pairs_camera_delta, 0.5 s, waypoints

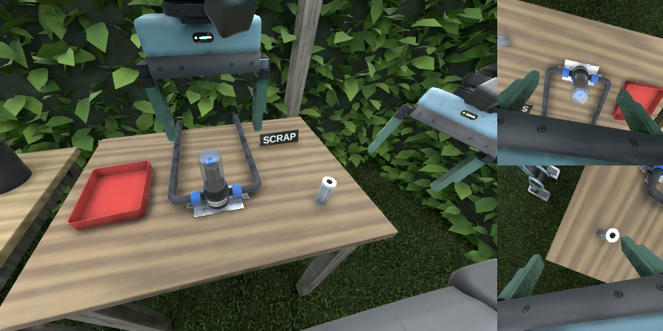R 293 -3 340, -32 73 61, -75 -59 31, 110. L -47 -57 257, 0 72 70, -98 15 -15, 110. Base. Camera 452, 0 -72 -69

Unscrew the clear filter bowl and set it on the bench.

R: position x=-81 y=-59 z=+28 rotation rx=-2.0 ry=+31.7 rz=+6.1 | L: position x=+0 y=+1 z=+1 rotation rx=-0.1 ry=+0.0 rz=+0.0 | base forward=+0 left=+0 turn_left=+0.0
